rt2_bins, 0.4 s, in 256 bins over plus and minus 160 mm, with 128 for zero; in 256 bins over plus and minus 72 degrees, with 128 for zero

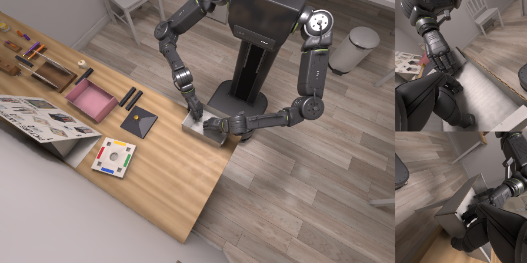R 487 -106 825, 35 -14 -93, 4 99 -13, 35, tips 13 22 104, 18 71 105, 4 67 105, -10 60 102, -23 90 84. L 498 26 814, 0 0 -100, -2 100 0, 54, tips 13 -7 105, 17 -72 105, 3 -75 105, -10 -77 102, -23 -78 90. Base. Camera 869 167 1734, -32 -20 -93, -51 86 -2

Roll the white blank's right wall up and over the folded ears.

0 128 126 128 128 129 128 157 128 129 128 128 128 128 128 128 128 128 129 128 128 128 128 128 128 128 128 128 128 64 128 128 128 128 128 128 128 128 128 128 128 128 128 128 128 128 128 128
